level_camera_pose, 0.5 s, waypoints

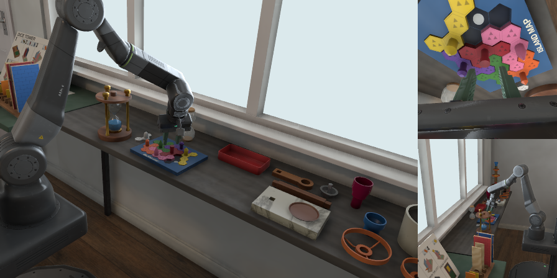R -91 537 1094, -13 91 38, -94 1 -34, 36. Base. Camera 604, 4 43 90, 100 -9 0
R477634524487591538406501466036 B500500500

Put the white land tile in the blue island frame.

R457630542485592536408500462036
